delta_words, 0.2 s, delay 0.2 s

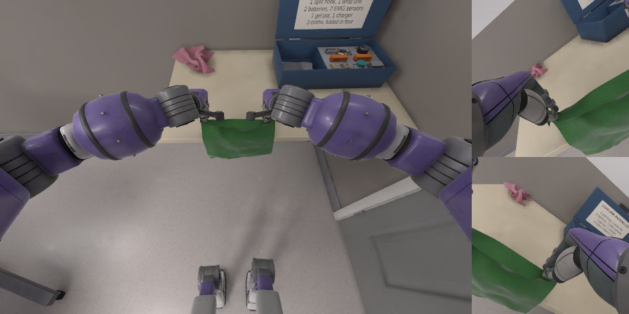R 98 435 403, 0 98 17, 0 -17 98, 0, tips 15 37 125, 21 49 125, 5 51 125, -13 47 122. L -101 435 404, 0 98 17, 0 17 -98, 0, tips 16 -38 125, 22 -50 126, 4 -49 125, -12 -47 122. Base. Head 0 60. Camera 1287, 0 87 50, 100 0 0

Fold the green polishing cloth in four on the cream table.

R near 1 tipaway 0t502521492i499491496m500494497r500500500 L near 1 tipaway 0t501480492i497512495m501504498r500500500 B500500500
